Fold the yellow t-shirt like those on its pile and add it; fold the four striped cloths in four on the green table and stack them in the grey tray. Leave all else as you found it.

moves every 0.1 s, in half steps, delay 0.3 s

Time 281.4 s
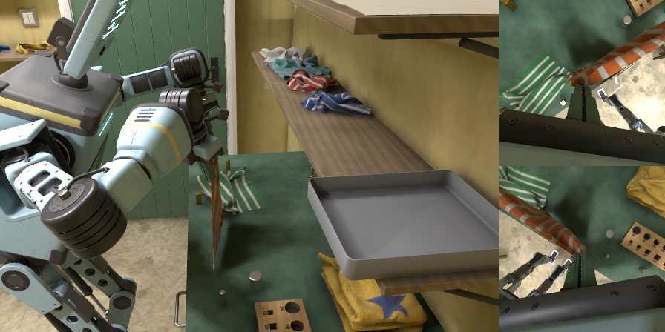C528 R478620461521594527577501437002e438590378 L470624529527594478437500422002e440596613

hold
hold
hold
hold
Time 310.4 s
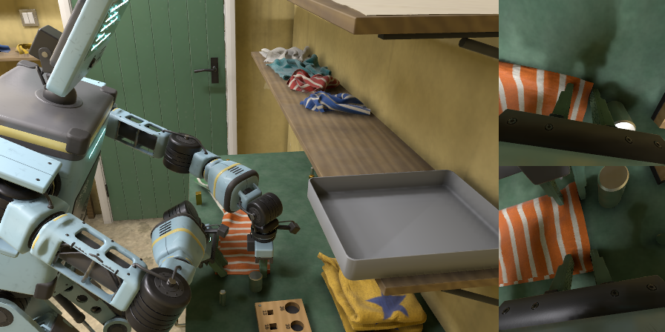C528 R484698467548588506500507400024e459643386 L511699467500600505500505400024e452628512

R501504506502500500496 L501506508500498500495
R501504508 L501506508
R501504506500498502495 L499506508500500500496
R501504506 L501506510
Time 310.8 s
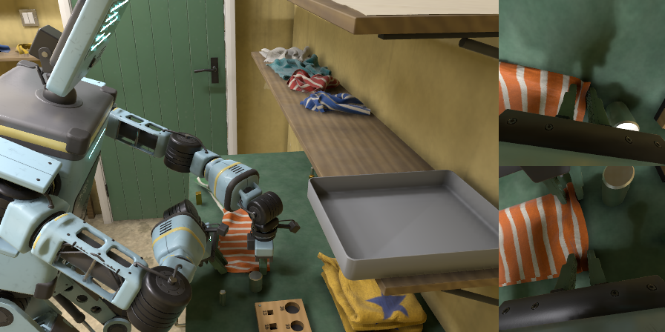C528 R484698468548588507500508400015e459643388 L511698468500600505500505400015e453628513

R502506504500500500497 L501506508500500502497
R499504506 L501506510
R500504504500500502495
R502506504500500502495
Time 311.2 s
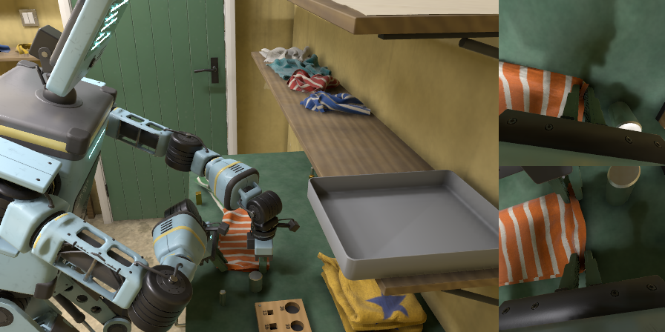C528 R484698469547588508500509400010e459644388 L511698469500600504500504400007e453628515

R500506502
hold
L501508506
R500504502500500500490
L501506506
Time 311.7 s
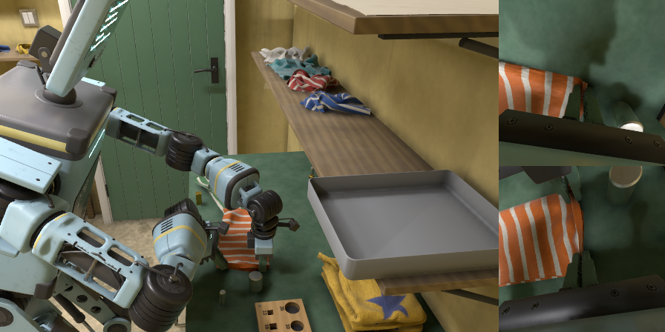C528 R484698470548588507500509400004e459644389 L511698469499600504500504400007e453628516

hold
R500506500
hold
hold
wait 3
